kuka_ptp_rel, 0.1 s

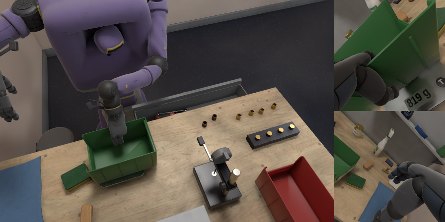R joints 83 57 -45 115 68 -102 46, 481 -306 323, 0 -1 -100, 100 0 0, 83, tips 17 -11 104, 26 92 107, 7 92 107. L joints 52 -8 -50 78 8 -95 51, 532 -50 68, -10 0 -99, -99 -1 10, 13, tips 16 -24 105, 26 -53 106, 7 -53 106. Torso joints 398. Camera 1024 0 848, -57 18 -80, 31 95 -1

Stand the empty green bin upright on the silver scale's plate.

L: PTP_REL {A1 0.20, A2 0.00, A3 0.09, A4 0.16, A5 0.13, A6 -0.29, A7 -0.05}
L: GRIP(24.6)
L: SET_thumb({thumb_x 1.0, thumb_y 5.9, thumb_z 0.0})
L: SET_index({index_x 0.0, index_y -5.1, index_z 1.2})
L: SET_middle({middle_x 0.0, middle_y -5.1, middle_z 1.2})
